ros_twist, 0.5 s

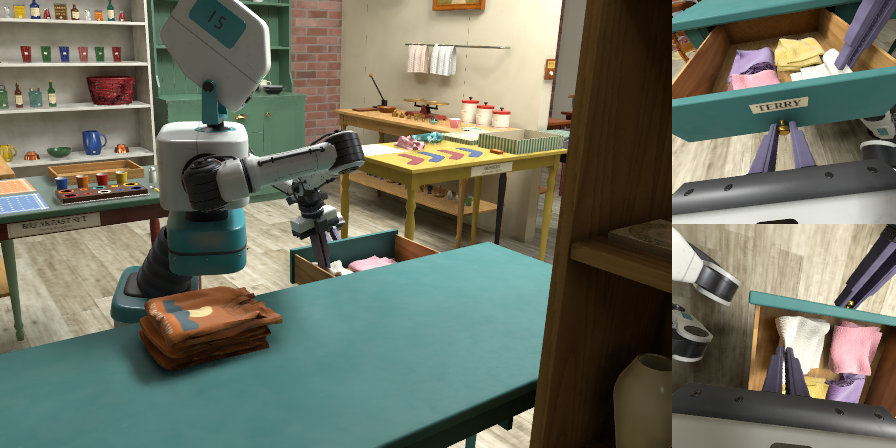R 364 87 717, 22 10 -97, 89 38 25, 5. L 447 242 675, 29 -71 -64, -92 -39 1, 21. Base. Camera 73 -1564 1350, 18 94 -29, 98 -19 2

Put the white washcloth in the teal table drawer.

right_twist: {linear: {x: -0.008, y: -0.005, z: -0.018}, angular: {x: -0.03, y: 0.10, z: 0.00}}
right_gripper: {position: 0.003}
left_twist: {linear: {x: 0.000, y: 0.000, z: 0.000}, angular: {x: 0.00, y: 0.00, z: 0.00}}
left_gripper: {position: 0.000}
cmd_vel: {linear: {x: 0.000, y: 0.000}, angular: {z: 0.000}}
